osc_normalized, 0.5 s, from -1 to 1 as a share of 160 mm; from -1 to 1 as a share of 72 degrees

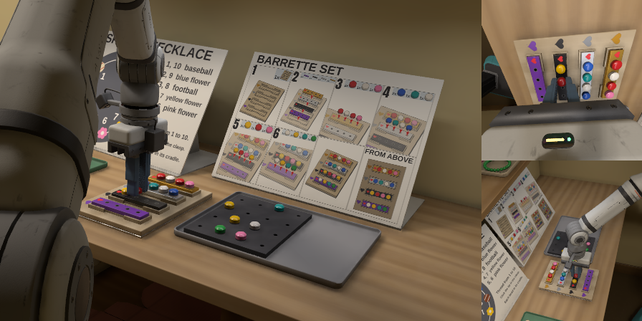R 420 508 48, -1 0 -100, 91 42 -1, 16. Camera -9 -343 419, 58 75 -31, 80 -59 8

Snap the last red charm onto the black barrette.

[-0.001, 0.001, -0.119, 0.000, 0.000, 0.000, 0.99]
